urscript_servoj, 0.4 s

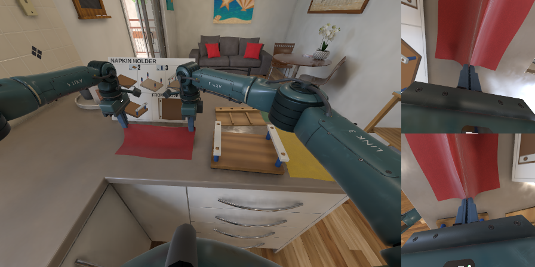R joints 93 3 -91 51 -88 90 -33, 579 -13 975, 2 0 -100, 99 -15 2, 2. L joints 98 26 -105 50 -77 85 -78, 624 256 976, 2 0 -100, -99 16 -2, 2. Torso joints 389. Base. Head -5 40. Camera 114 -8 1327, 77 -7 -64, -9 -100 0
servoj([1.6185, 0.0474, -1.5947, 0.8889, -1.5325, 1.5690, -0.5829]) # right
rq_move(250) # right
servoj([1.7166, 0.4611, -1.8409, 0.8658, -1.3426, 1.4785, -1.3532]) # left
rq_move(250) # left
set_torso([0.389])
set_base([0.000, 0.000, 0.0000])
set_head([-0.0907, 0.6907])

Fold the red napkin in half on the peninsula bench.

servoj([1.7317, -0.0315, -1.5609, 0.7066, -1.5095, 1.6611, -0.6981]) # right
rq_move(249) # right
servoj([1.8065, 0.3947, -1.8052, 0.7210, -1.3302, 1.5844, -1.4067]) # left
rq_move(245) # left
set_base([0.000, 0.000, 0.0003])
